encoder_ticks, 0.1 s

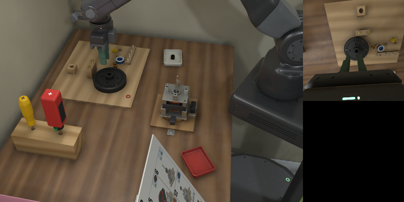R joints -31 51 74 0 55 5, 582 241 924, -1 0 -100, 43 -90 0, 21. Torso joints 508. Camera -86 896 1633, 42 -58 -70, -81 -59 1
1693,2632,2884,2052,2678,2109,21,508

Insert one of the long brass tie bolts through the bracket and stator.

1714,2700,2778,2050,2712,2089,21,508
